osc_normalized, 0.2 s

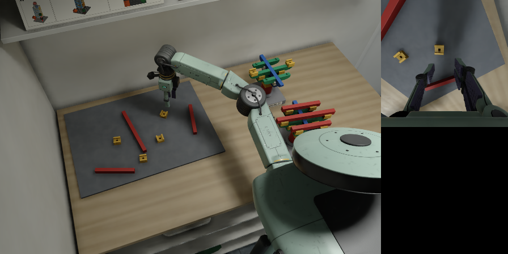R 839 221 116, -1 -1 -100, 83 -56 0, 45. Base. Camera -94 456 1250, 55 -20 -81, -32 -95 1

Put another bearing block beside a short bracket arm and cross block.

[0.007, 0.118, -0.136, 0.013, -0.006, -0.034, 0.26, 0.000, 0.000, 0.000]
